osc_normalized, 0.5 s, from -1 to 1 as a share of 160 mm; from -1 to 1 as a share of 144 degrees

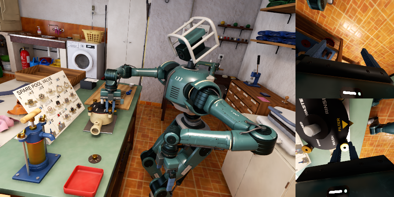R 474 -27 954, 0 0 -100, -99 11 0, 23. L 281 403 853, 0 0 -100, 0 100 0, 110. Base. Camera 571 916 1437, -29 -88 -38, -96 27 12

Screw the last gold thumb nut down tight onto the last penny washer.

[0.000, 0.000, 0.000, 0.000, 0.000, 0.336, 0.38, 0.000, 0.000, 0.000, 0.000, 0.000, 0.000, -1.00, 0.000, 0.000, 0.000]
